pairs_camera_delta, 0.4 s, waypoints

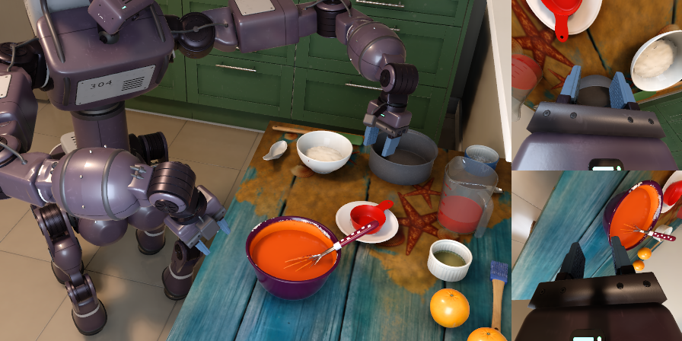R -85 123 1131, 32 55 77, 70 -69 20, 44. L 302 -63 1455, -16 85 50, -65 -47 60, 48. Camera 1724, 2 -80 -60

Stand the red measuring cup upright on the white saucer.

done
